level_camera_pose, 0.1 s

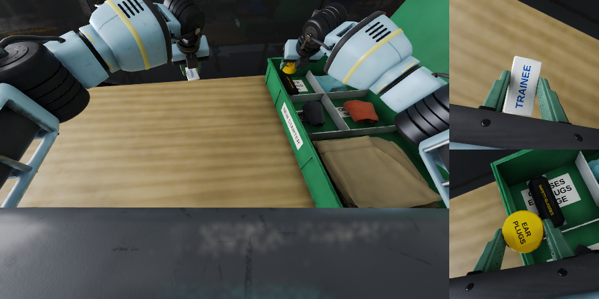R 249 342 587, 3 81 58, 100 -1 -4, 52. L -118 333 542, -14 89 43, 95 0 30, 39. Base. Head 0 58. Camera 518, 0 85 53, 100 0 0
R562586397503581558600499496052 L470583385486589543595500530039 B500500500 E500500

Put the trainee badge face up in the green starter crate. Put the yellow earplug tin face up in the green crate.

R562586397503581558600499496049 L470583385486589543595500530035 B507465512
